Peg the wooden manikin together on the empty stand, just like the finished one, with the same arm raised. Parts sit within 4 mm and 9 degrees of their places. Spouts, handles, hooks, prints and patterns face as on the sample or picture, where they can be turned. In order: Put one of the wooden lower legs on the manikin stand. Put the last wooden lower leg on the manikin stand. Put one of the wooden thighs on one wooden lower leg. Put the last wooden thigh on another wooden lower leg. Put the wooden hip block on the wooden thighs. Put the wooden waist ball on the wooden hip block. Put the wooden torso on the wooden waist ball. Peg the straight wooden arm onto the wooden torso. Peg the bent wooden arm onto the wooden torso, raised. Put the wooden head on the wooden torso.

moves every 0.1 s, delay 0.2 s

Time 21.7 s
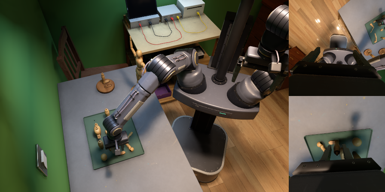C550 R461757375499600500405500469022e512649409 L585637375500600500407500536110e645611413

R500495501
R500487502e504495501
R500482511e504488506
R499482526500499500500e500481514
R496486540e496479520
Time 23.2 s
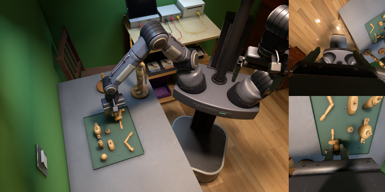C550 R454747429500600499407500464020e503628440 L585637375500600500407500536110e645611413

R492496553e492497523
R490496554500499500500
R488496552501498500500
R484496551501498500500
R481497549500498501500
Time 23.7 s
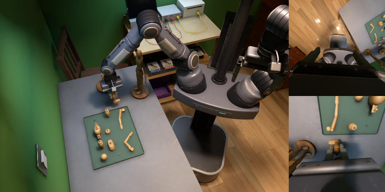C550 R448745458500600500408500461020e498627454 L585637375500600500407500536110e645611413

R478497548500498501500
R477498545500498500500
R479501538
R485504528500499501500
R490507518
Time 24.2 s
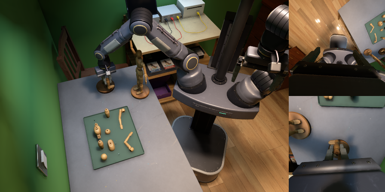C550 R437744484501600500410500457020e489633463 L585637375500600500407500536110e645611413

R496510508
R500509503e493509497
R501505501
hold
R501499501
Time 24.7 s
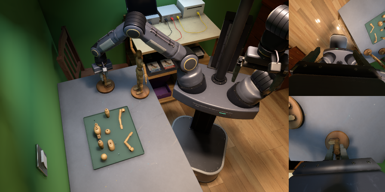C550 R433749490500600500410500456020e485638464 L585637375500600500407500536110e645611413

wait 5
R502499500
hold
hold
hold
R501500500500499500500
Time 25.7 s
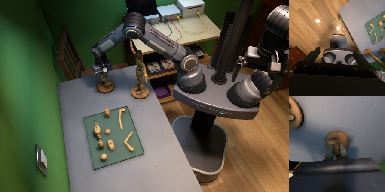C550 R433749490500600500410500456020e485638464 L585637375500600500407500536110e645611413

R502502500
R502503500
R501502500
R501502501
R501502501
R502503501
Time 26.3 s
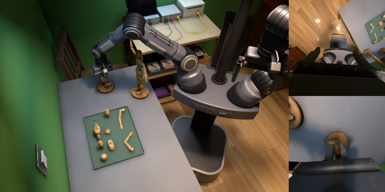C550 R433751490500600500410500456020e484638464 L585637375500600500407500536110e645611413

R502505501
hold
hold
R501503501
R501501501
R502498501
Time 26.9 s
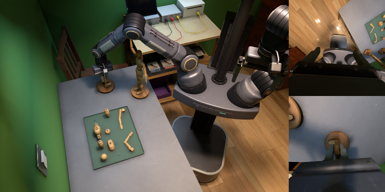C550 R433751490499600500410499456020e484638465 L585637375500600500407500536110e645611413

R502497501
R501496501
R501498501
R501500501
R501502500
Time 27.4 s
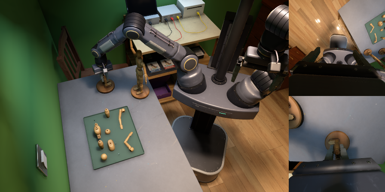C550 R433750490500600500410500456020e484638465 L585637375500600500407500536110e645611413

R501502500
R501502500
R501502501
R501503500
hold
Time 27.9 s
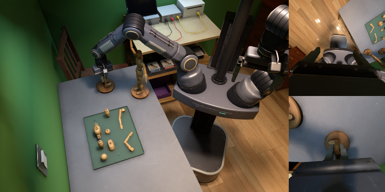C550 R433751490500600500410500456020e484639465 L585637375500600500407500536110e645611413

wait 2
R502503500
R502505500
R502507500
R501508500
R501508500
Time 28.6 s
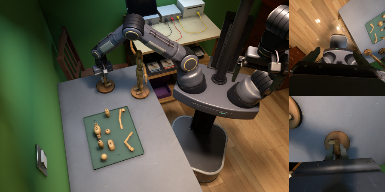C550 R433752490499600500410499456020e483639465 L585637375500600500407500536110e645611413

R501508500
R502506500
R502503500
R502501500
R502499500
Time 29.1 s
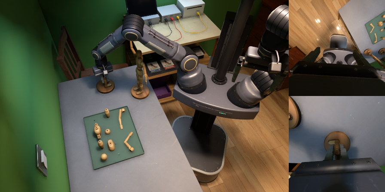C550 R433753490499600500410499456020e483640465 L585637375500600500407500536110e645611413

hold
hold
R502499501500500500525
hold
hold
hold
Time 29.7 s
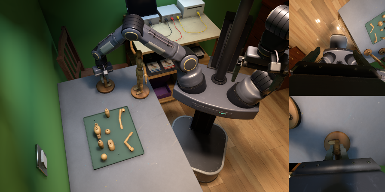C550 R433753490499600500410499456020e483640465 L585637375500600500407500536110e645611413

hold
hold
R501497500
R501489499
R501480496500501500500
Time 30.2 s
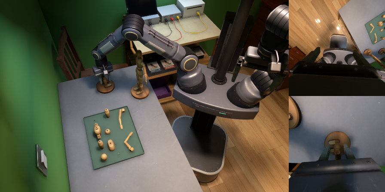C550 R433753490500600500410500456045e483640465 L585637375500600500407500536110e645611413

R503476484500504500500
R506477470500506500500
R507484457499507500500
R508493450499507500500e513492476
R509500447500506500500
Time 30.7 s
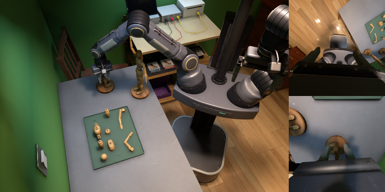C550 R434743478499600500407499463045e491632460 L585637375500600500407500536110e645611413

R509503446500506500500
R509503446500506500500
R508503447500506500500
R508503452500506500500
R507502459499505500500
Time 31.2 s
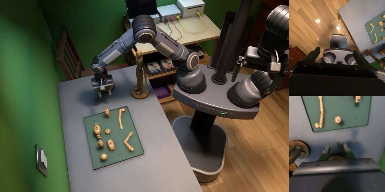C550 R439744448500600500403500474045e496631446 L585637375500600500407500536110e645611413

R505501470
R504501480500501500500e504504486
R503500490
hold
hold
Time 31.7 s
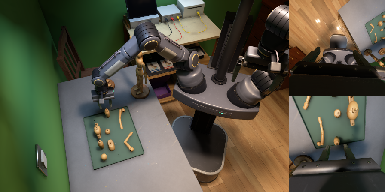C550 R441745433500600500402500479045e499633438 L585637375500600500407500536110e645611413

hold
hold
hold
R500508501
R500518501
R501527501
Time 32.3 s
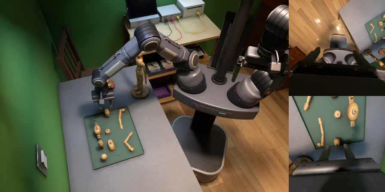C550 R441746433499600500402500479045e498634437 L585637375500600500407500536110e645611413

R501530501
R501524501
R501517500
R502508500
hold
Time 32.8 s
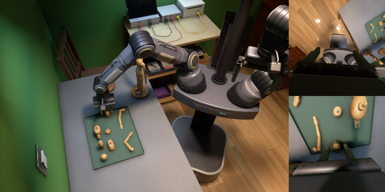C550 R441760434500600500402500479045e491642435 L585637375500600500407500536110e645611413

R501499501
hold
R501499500500500500460
R502499500500500500460
R502499501500500500460
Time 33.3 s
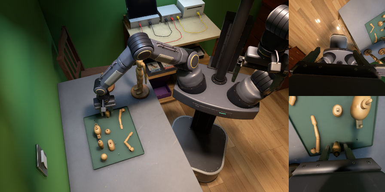C550 R440761434500600500402500479045e491642435 L585637375500600500407500536110e645611413

R501499501500500500463
hold
hold
R501497501
R501489501
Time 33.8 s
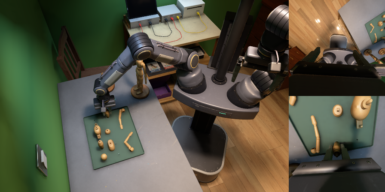C550 R441761434500600500402500479024e491642435 L585637375500600500407500536110e645611413

R501480504e508489503
R498472515e509484510
R496467528e507481518
R494469540e504483524
R493474545e501487526
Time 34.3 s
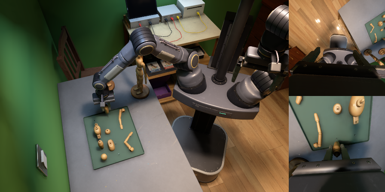C550 R439750440500600500402500479024e495635440 L585637375500600500407500536110e645611413

R492478548e499491525
R492481548e497493523
R492482549e497495522
R492482548e496497520
R493482548e496499519
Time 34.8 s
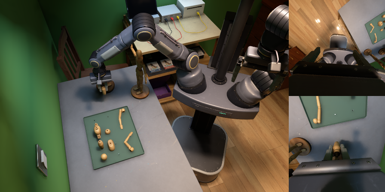C550 R434738466500600500402500479024e494630454 L585637375500600500407500536110e645611413

R492482548e495501519
R492484547e493503518
R493487544e492505515
R495492536
R497498526
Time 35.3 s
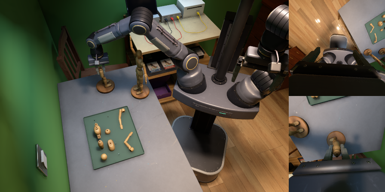C550 R430730491500600500402500479024e491631464 L585637375500600500407500536110e645611413

R499504514
R500508505
R501506501
R501502501
R501500501
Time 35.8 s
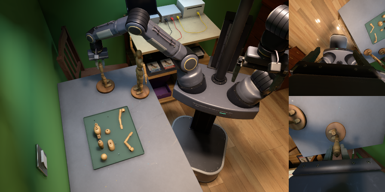C550 R428732498500600500402500479024e488634466 L585637375500600500407500536110e645611413

hold
hold
R502501501
R502503501499500500500
R501503500
R501502500
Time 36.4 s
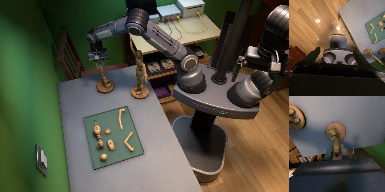C550 R428733499500600500402500479024e487634466 L585637375500600500407500536110e645611413

R501502500
R502502501
R501502501
R501503500
R501503500
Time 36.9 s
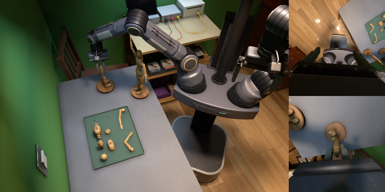C550 R428735499500600499402500479024e487635466 L585637375500600500407500536110e645611413

hold
hold
R502504500
R502506500
R502507500
R501508501
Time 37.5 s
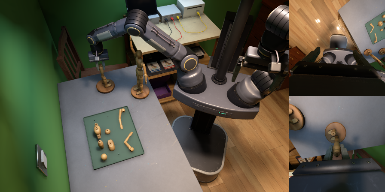C550 R428735499500600499402499479024e486635466 L585637375500600500407500536110e645611413

R501508501
R502508500
R502505500
R502504500
R501501501
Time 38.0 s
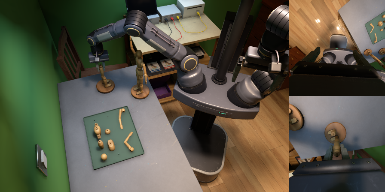C550 R428737499500600499402499479024e486636466 L585637375500600500407500536110e645611413

R502499501
hold
hold
hold
hold
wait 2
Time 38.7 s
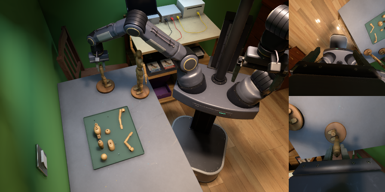C550 R428737499500600499402499479024e486636467 L585637375500600500407500536110e645611413

hold
R502499501500500500521
hold
hold
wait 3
R501496500
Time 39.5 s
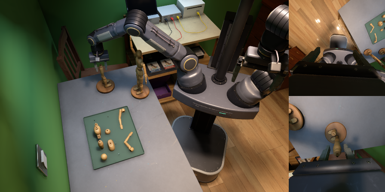C550 R429737499500600499402500479045e486635467 L585637375500600500407500536110e645611413

R501490499
R502488491500502500500
R503492478500505500500
R504498465500507500500e508494482
R505501454500508500500e509495477
R506504448500509500500
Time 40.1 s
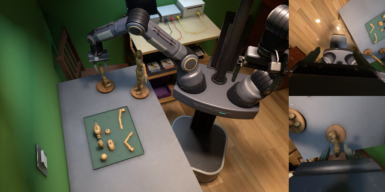C550 R429733492500600499401500484045e490632462 L585637375500600500407500536110e645611413

R505505446500510500500
R505505449500511500500
R506506447500511500500
R506505448500511500500e507504471
R506505446500511500500e507507469
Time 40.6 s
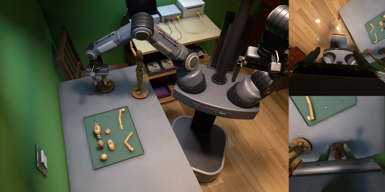C550 R431736464500600500400500502045e494631450 L585637375500600500407500536110e645611413

R505505447499511500500e507508471
R505506447499512500500
R505506447500512500500
R506505448500511500500
R505505448499511500500
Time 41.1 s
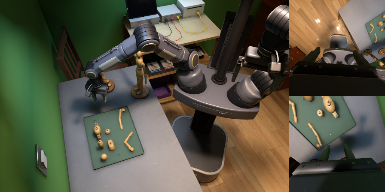C550 R434740434500600500403500524045e499636433 L585637375500600500407500536110e645611413

R505505446499512500500
R505505447500512500500e509520471
R506505448500511500500e509522471
R506505449500510500500
R504504457499508501500
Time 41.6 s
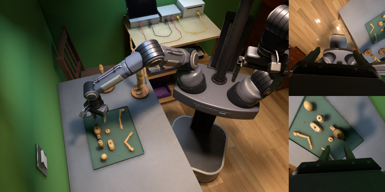C550 R436743404500600500411500545045e503646418 L585637375500600500407500536110e645611413

R504504465499505501500
R503502476
R502500487500501500500
R501500495
hold
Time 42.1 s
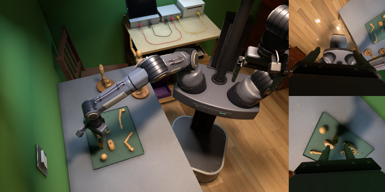C550 R438745385499600500416499554045e504653411 L585637375500600500407500536110e645611413

hold
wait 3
R500498501
hold
hold
hold
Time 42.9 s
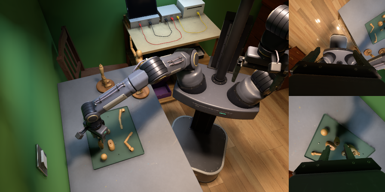C550 R438745384500600500416500554045e504653411 L585637375500600500407500536110e645611413

R500508501
R500519501
R501528500
R501530500
R501525501
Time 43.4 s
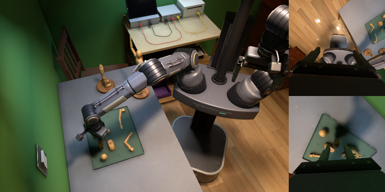C550 R438753384500600500416500554045e502657410 L585637375500600500407500536110e645611413

R501517501499500500500
R501508500e499508497
R501501501
hold
hold
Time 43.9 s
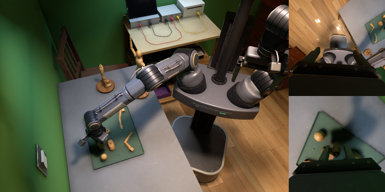C550 R438761384500600500416500554045e501663409 L585637375500600500407500536110e645611413

R501499500500500500460
R501499501500500500460
R501499501500500500460
hold
R501499500500500500463
hold
R501497501
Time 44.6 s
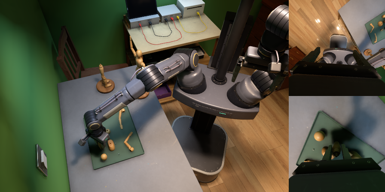C550 R438761384500600500416500554025e501663409 L585637375500600500407500536110e645611413

R501490501
R501480503500499500500
R502469511500497500500
R503462522500495500500
R504467534500493500500
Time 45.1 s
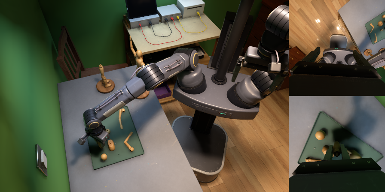C550 R438756385500600500415500553024e502657411 L585637375500600500407500536110e645611413

R505474542500492500500e506469519
R505482548500493500500e504473520
R505487550500494500500
R505489550501494500500
R505490551501493500500
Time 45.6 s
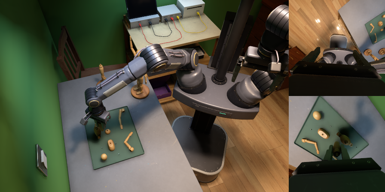C550 R440741406500600499409500542024e505639422 L585637375500600500407500536110e645611413

R505491551500493500500
R504491551500494500500e499483526
R505490550501494500500e500486524
R504490551501494500500e499487526
R503490550500494500500e498488527
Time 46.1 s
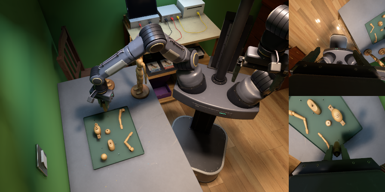C550 R441736434500600499405500530024e504629438 L585637375500600500407500536110e645611413

R502491550500495500500e498490526
R500491551500494500500e497493525
R497490551500493500500
R493490550500493500500
R490491548500492501500
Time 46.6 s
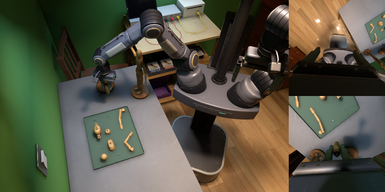C550 R442732462500600499402500519024e502624453 L585637375500600500407500536110e645611413

R486492546501493501500
R485495540501495500500
R488500529500497500500
R492503521500498501500
R497507513
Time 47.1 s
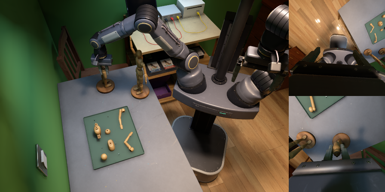C550 R434728486500600500400500507024e495628461 L585637375500600500407500536110e645611413

R500510505500499500500
R501507501
R501502500
hold
hold
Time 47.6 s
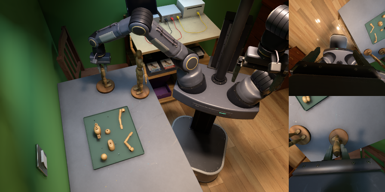C550 R433732490500600500400500505024e492631461 L585637375500600500407500536110e645611413

hold
R501501501500501501500
R501503501
R502503501
R502502501
R501502500
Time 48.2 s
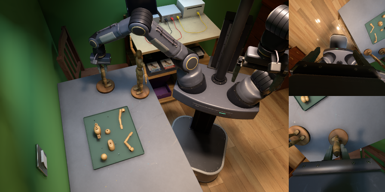C550 R433734490499600500400499505024e491631461 L585637375500600500407500536110e645611413

R501502500
R501502501e497503496
R501503501
R501503500
hold
